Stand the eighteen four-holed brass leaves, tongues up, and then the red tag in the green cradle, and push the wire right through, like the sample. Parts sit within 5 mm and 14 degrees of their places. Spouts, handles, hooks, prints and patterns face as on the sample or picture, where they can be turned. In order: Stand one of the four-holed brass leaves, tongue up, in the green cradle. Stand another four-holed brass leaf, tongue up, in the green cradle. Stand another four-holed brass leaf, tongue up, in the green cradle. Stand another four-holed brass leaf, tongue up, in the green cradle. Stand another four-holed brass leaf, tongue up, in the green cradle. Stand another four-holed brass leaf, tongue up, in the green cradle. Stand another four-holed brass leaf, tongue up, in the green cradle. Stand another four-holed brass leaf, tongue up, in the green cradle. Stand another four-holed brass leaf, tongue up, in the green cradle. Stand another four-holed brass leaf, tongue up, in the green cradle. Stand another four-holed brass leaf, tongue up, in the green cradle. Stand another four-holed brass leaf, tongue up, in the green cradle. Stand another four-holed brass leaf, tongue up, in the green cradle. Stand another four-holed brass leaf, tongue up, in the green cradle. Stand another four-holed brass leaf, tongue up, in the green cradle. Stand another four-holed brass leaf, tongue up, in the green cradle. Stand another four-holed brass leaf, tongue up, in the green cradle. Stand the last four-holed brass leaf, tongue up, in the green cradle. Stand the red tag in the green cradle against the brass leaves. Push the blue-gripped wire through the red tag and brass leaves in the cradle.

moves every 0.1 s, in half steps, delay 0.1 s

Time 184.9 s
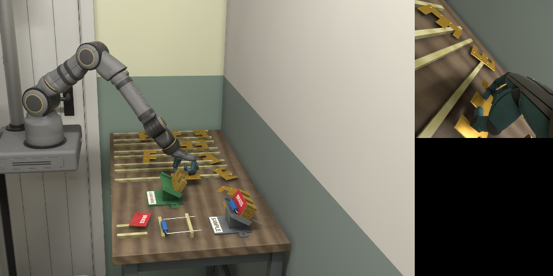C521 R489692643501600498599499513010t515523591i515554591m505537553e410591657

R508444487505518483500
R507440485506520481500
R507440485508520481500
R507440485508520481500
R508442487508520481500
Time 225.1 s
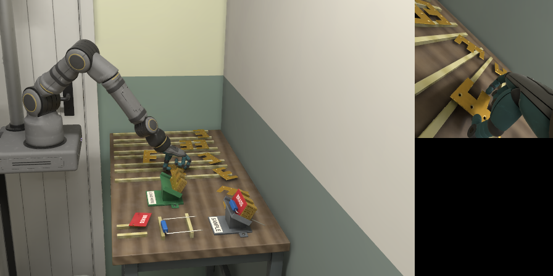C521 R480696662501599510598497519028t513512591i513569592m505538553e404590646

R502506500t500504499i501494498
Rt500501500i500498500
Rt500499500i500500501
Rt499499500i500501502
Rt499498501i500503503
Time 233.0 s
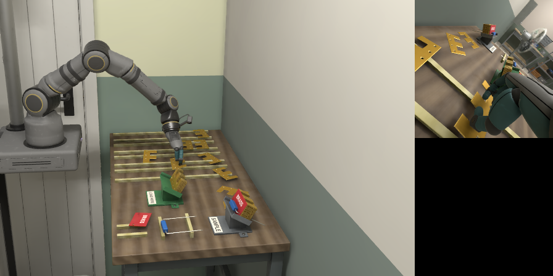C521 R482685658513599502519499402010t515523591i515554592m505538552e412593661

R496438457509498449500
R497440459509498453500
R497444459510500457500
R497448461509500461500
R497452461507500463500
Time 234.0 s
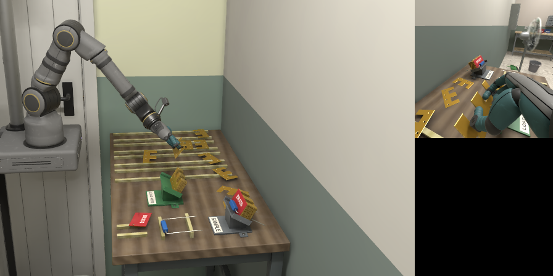C521 R483664642568572513520499402010t515523591i515554592m505538552e391576659

R502496454504500476500t499506497
R502500445504500478500
R504502434502500480500
R506512422
R507524416499498496500
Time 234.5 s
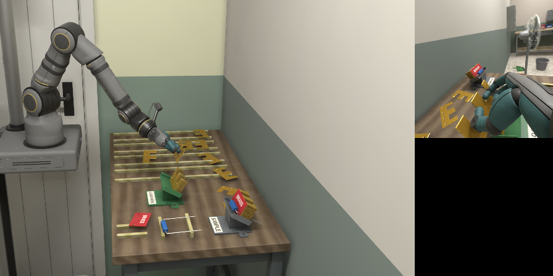C521 R484663630579559515519498402010t514523591i515554592m505538552e391577654

R506536426500498502500e517528450
R504538444499500504500e516528458
R502528466499500504500e513520472
R503516482
R501506492
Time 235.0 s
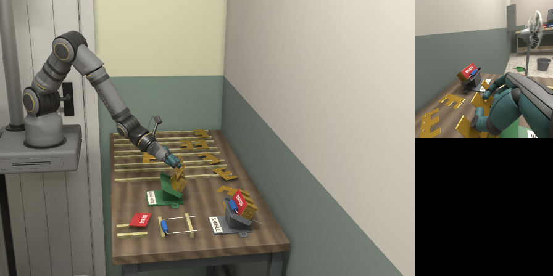C521 R485670616579560515520498402010t514523591i515554592m505538552e395582644

hold
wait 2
R498504502500502500500
R496512501502504500500
R494524501504506501500
R492534499
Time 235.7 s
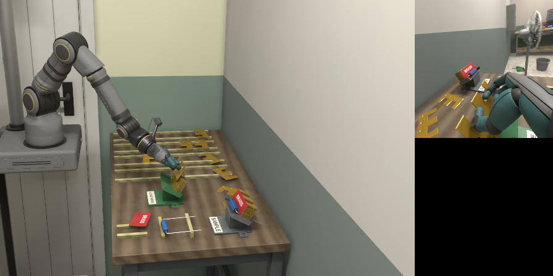C521 R485671616579560514519498402010t514523591i515554592m505538552e395583644

R490538498504504501500
R490538498
R490532500
R492524499
R496514499
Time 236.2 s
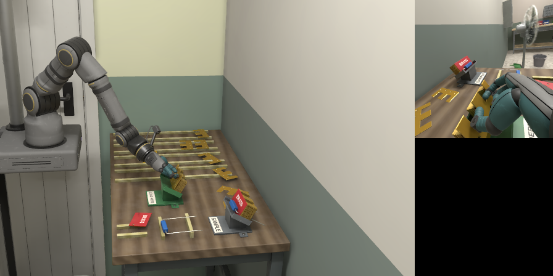C521 R483679616579560514517500401010t514523591i515554592m505538552e399587641

R498508500t500505498i501495497
Rt500502499i500498499
Rt500499500i500501500
Rt500498500
R500500500t500497500i500502500
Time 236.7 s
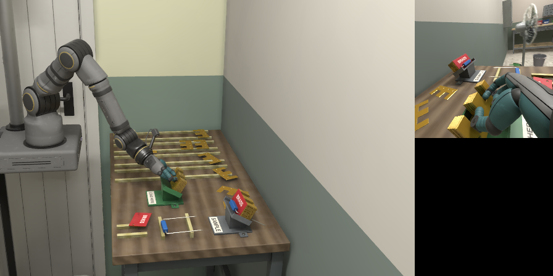C521 R482681616579560514517500401010t514523591i515554592m505538552e399588640

Rt500495501i499507500m500499504
Rt500497500i499506500m500498506
Rm500499506
Rm500500505
Rm500501504
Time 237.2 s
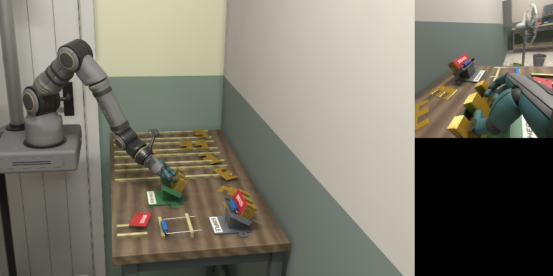C521 R482681616579560514517500401017t514518591i514561592m505536558e399588640

hold
hold
R496488499m500500501
R492476499
R488456498
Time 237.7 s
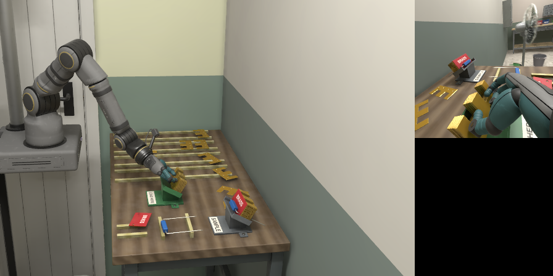C521 R482681616579560514517501401018t514518591i514561592m505537562e399588640

R484442497
R480432496
R480432496
R484444497
R488458498
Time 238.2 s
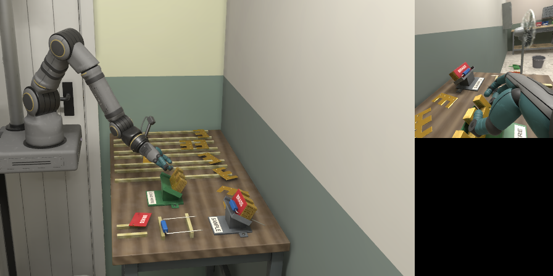C521 R478669615579560514517500401018t514518591i514561592m505537562e391579645

R494476499
hold
hold
hold
B501500500
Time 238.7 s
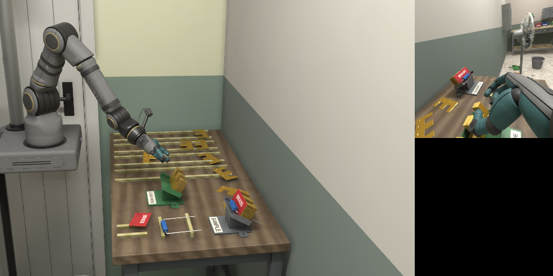C521 R476663615579560514517501401018t514518591i514561592m505537562e387576648

B508502500
B522505501
B538509502
B550512503
B556514503
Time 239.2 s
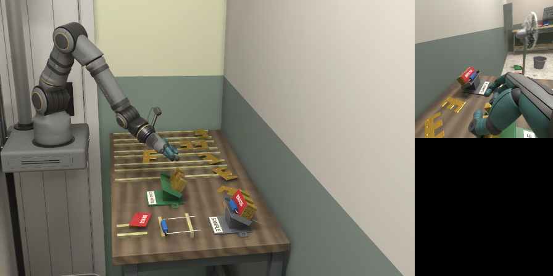C521 R486663619579560514517501401018t514518591i514561592m505537562e395576652

B555514503
B548512503
B536508502
B520505501
hold
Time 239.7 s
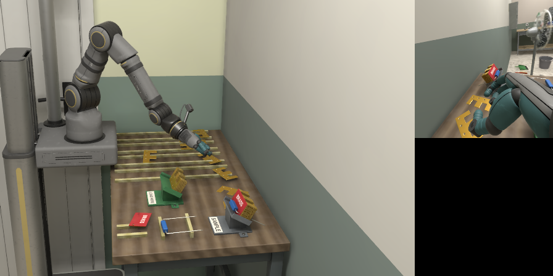C521 R511664631578560514518500402018t514518591i514561592m505537562e419576663

hold
hold
hold
hold
hold
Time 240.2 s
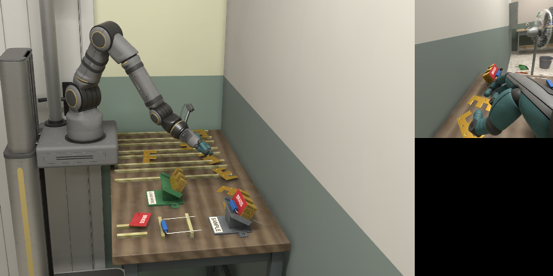C521 R510663631579560515518500402018t514518591i514561592m505537562e420576664

hold
hold
E499500
E498500
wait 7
R502500498498498500500
R505502497494496499500
R510506490487490495500
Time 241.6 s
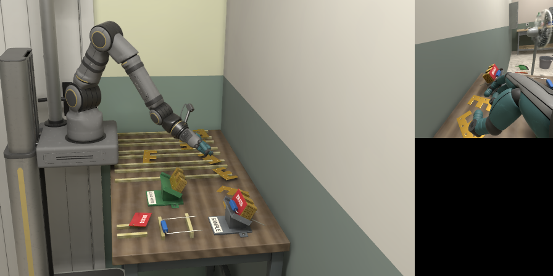C521 R510663631579560515518500402018t514518591i514561592m505537562e420576663

R518510481475482491500
R528516469459470488500
R540522459443458487500
R547526454431448497500
R550530452427444509500
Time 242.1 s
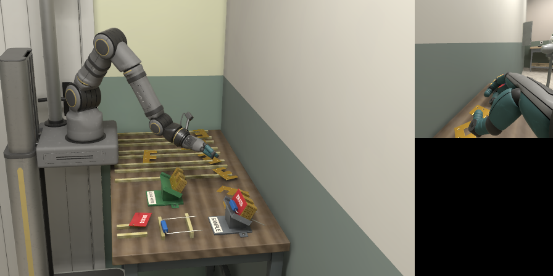C521 R515666626580559514534477409018t514518591i514561592m505537562e425582656

R547540454428444525500
R547550458434444536500
R542558463444448546500
R537560468454454548500
R529554475465462546500
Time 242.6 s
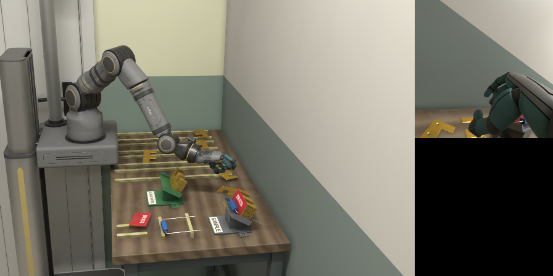C521 R525676617561579511573450453018t514518591i514561592m505537562e433594647

R524546480472468539500
R519538483479472535500
R517534485482476531500
R519532487484476532500
R519532487485476534500
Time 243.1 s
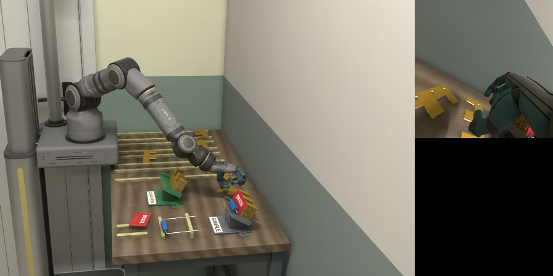C521 R529687612532595504593469483018t514518591i514561592m505537562e437603644

R519534487487476536500
R516534489489476537500
R514530490490478531500
R512524492493482525500
R509514496495490515500
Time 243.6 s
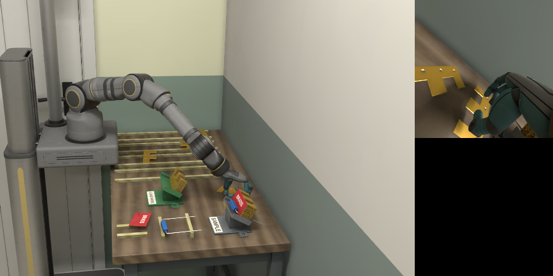C521 R532695608507600499600493503018t514518591i514561592m505537562e448617650

R504508499498494510500
hold
hold
hold
R500502498
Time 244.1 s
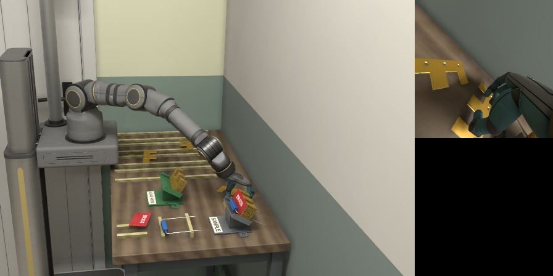C521 R533697608499600497600501508018t514518591i514561592m505537562e450624650

R500506498
R500512498
R500514498498500500500
R500512498
R500510500
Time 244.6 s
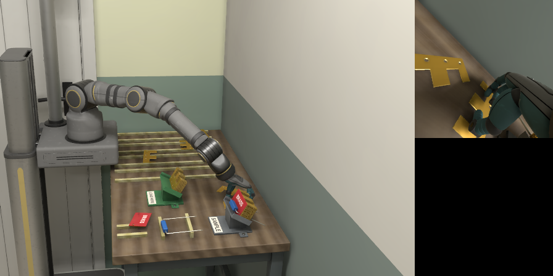C521 R533699607499600496600501508018t514518591i514561592m505537562e450626650

hold
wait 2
Rt501505500i501495500
hold
Ri501495500
Ri500495500
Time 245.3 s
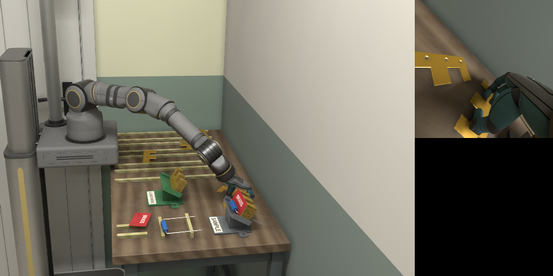C521 R533700607499600496600501508013t514521591i514557591m505537562e450626650

R500502500t500501500i500495501
Rt500502500i500496501
Rt500500499i500499499
Rt500503498i500498498m500500498
Rt500505497i501495497m500500497
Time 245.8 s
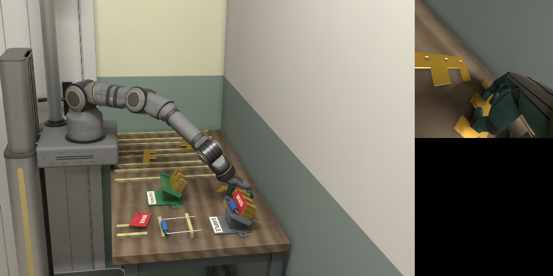C521 R534700607499600496600501508010t514522591i515554591m505537562e450626650

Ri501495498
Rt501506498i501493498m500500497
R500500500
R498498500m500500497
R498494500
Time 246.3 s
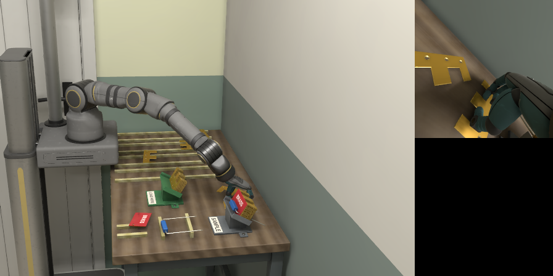C521 R533700607499600496600501508010t515523591i515554591m505537558e450626650

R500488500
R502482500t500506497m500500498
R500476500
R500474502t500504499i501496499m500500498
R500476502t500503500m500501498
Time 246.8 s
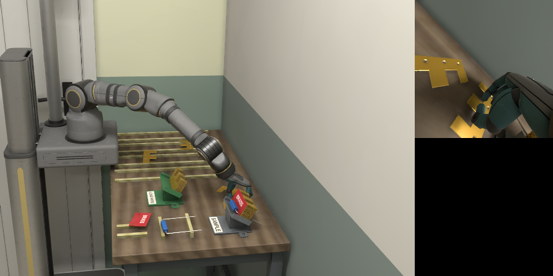C521 R533697607499600496600501508001t515528588i516548589m505537555e450625650

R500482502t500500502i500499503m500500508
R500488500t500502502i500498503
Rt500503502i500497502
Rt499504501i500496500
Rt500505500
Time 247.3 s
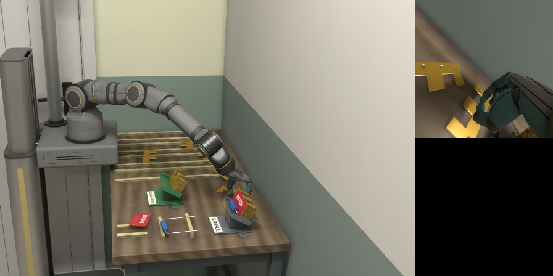C521 R533694607499600496600501508000t515531591i516544592m505536562e450622651

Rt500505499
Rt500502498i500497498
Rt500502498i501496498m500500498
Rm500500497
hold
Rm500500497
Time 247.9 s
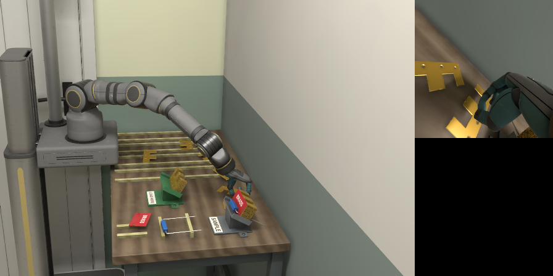C521 R533694607499600496600501508000t514533590i516542592m505537560e450622651

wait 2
Rt500502499i500498498
Rt500497501i499504500m500500501
Rt499489500i498514500m500500502
Rt500487500i498517500m500501503
Rt500488500m500500502
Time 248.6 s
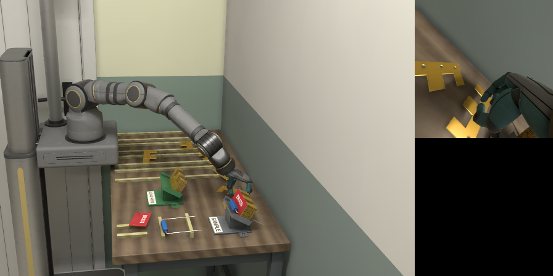C521 R533694607499600496600501508003t514527591i515551592m506537559e450622651

Rt500493500i499507500m500500503
hold
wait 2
R500504500
R500508500500502500500
R500516500502504500500
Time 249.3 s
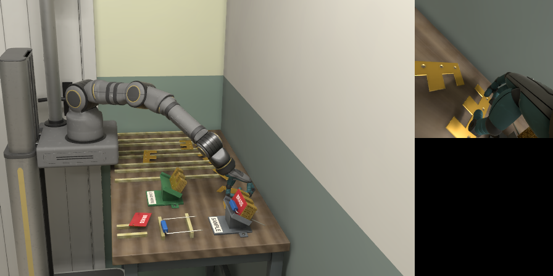C521 R533694607499600496600501508018t514518591i514561592m506537562e450622651

R500520500502504500500
R500524500502504500500
R500522500
R500520502
R500514500
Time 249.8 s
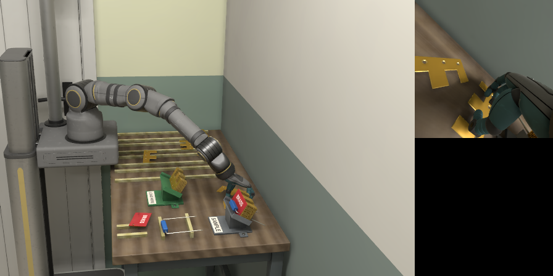C521 R533698607499600497600502506018t514518591i514561592m506537562e450625650

hold
hold
hold
Rt500504500i500497501
Rt501505500i501496501
Ri501495501
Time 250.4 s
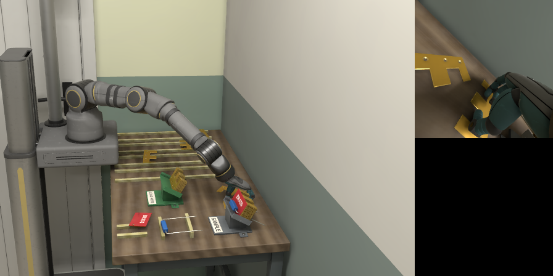C521 R533700607499600497600501506017t514519591i514560591m506537562e450626650

Ri500495500
Rt500502500i500495500
Ri500495501
Rt499499499i500499500
Rt500502498i501498498m500500499
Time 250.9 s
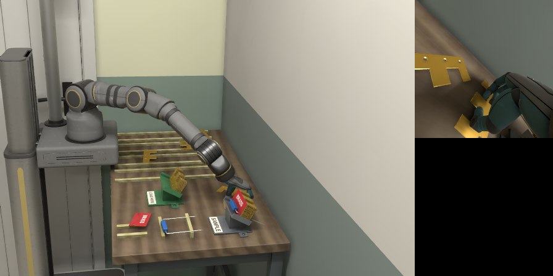C521 R533700607499600497600501506010t514523591i515554592m506537562e450626650

Rt500505498i501496498m500500497
hold
Rt501506498i501494498m500500497
Ri501493498m500500497
hold
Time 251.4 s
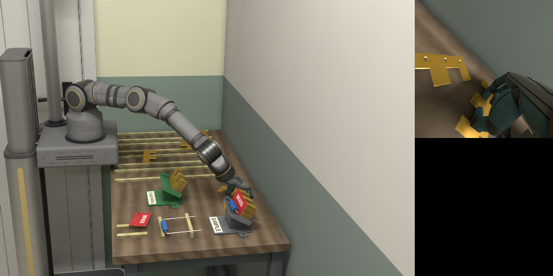C521 R533700607499600497600501506010t514523591i515554591m506537559e450626650

Rm500500497
hold
hold
R500500502m500500498
R500496502
R500492502
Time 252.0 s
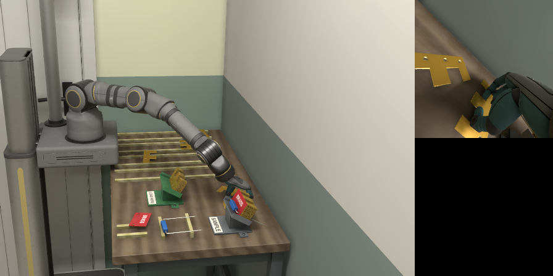C521 R533700607499600497600501506010t515523591i515554591m506537555e450626650

R500488500m500501498
R500482500
R500478500
R500476500
R500478500
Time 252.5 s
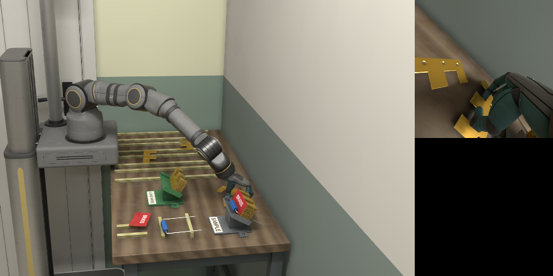C521 R533697607499600497600501506010t515523591i515554592m506538553e450624650

R500482500
R500486500
hold
hold
hold
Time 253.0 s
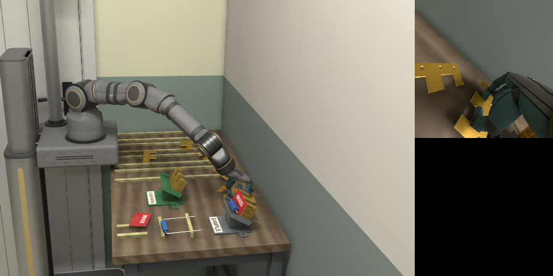C521 R533694607499600498600501506010t515523591i515554592m506538552e450622651

R498498500500502500500
R498496500500502498500
R496492501501506496500
R492486500501510492500
R485480501502516488500
R478474500503520486500
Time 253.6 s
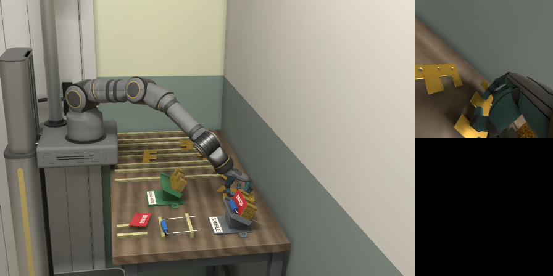C521 R532692607502600498600498501010t515523591i515554592m506538552e450619652

R472468499505526483500
R467464500508530481500
R465462501510532480500
R465462501510530480500e448436484
R467466502510528481500e447446480
